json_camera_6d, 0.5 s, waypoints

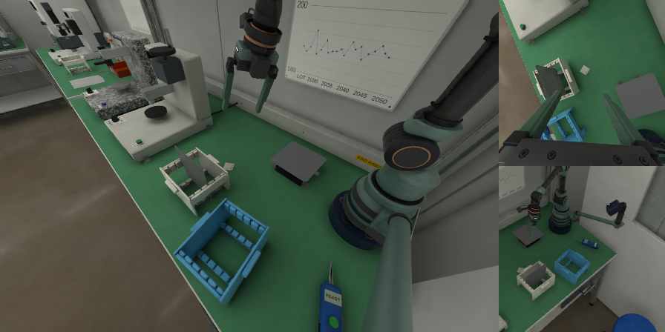R -17 -154 431, -26 56 79, 93 -7 36, 80. Camera 1326, 0 -68 -74
{"arm": {"position": [-0.017, -0.154, 0.431], "rotation": [-0.255, -0.828, 0.499, 0.932, -0.073, 0.356], "gripper": 0.080}}

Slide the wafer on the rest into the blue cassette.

{"arm": {"position": [0.018, -0.136, 0.498], "rotation": [0.105, -0.683, 0.723, 0.987, -0.018, -0.160], "gripper": 0.080}}
